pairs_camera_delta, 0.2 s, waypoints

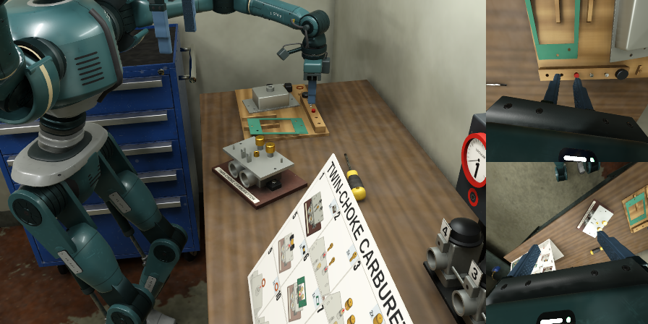R -116 -228 854, 5 84 54, 26 -53 80, 110. L 196 -186 1352, 5 84 55, 16 -54 82, 26. Base. Camera 674, -5 -84 -54

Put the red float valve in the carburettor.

R: position x=+0 y=+0 z=+0 | L: position x=+12 y=+1 z=+28 rotation rx=-0.2 ry=-3.8 rz=-2.4 | base forward=+0 left=+0 turn_left=+0.0
